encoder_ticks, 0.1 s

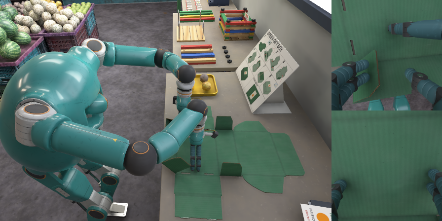R joints 100 37 -74 81 -98 85 -27, 543 -36 17, 1 0 -100, 5 -100 0, 126, tips 0 -73 146, 12 72 147, -12 71 146. L joints 88 45 -50 101 -96 98 -23, 478 60 83, -7 -16 -99, -6 -99 16, 55, tips 0 37 146, 12 -35 146, -12 -35 147. Torso joints 405. Base. Camera 535 -711 790, -12 77 -63, 99 12 -4
3188,2465,1209,2969,937,3018,1739,126,0,-73,146,12,72,147,-12,71,146,3048,2556,1477,3195,958,3162,1792,55,0,37,146,12,-35,146,-12,-35,147,405,0,0,2048

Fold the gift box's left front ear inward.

3176,2467,1209,2966,936,3004,1729,112,0,-66,148,12,64,149,-12,61,150,3054,2625,1534,3205,990,3160,1813,93,0,55,145,12,-53,147,-12,-56,147,404,0,0,2048
